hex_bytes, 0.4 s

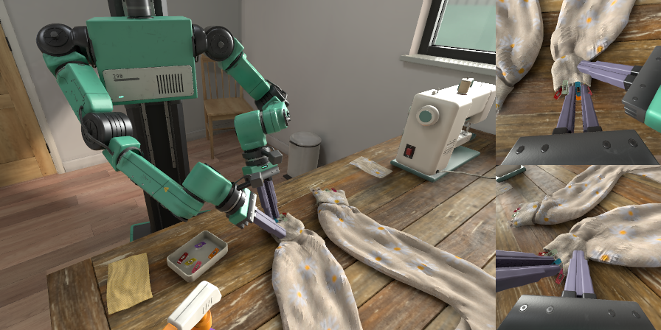R 79 484 521, 75 66 4, -12 19 -97, 0. L 64 473 571, 26 91 -34, -80 1 -59, 9. Camera 505, 0 50 87, 100 0 0

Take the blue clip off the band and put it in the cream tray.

800800800800800800FFF78A802738800800800EE0
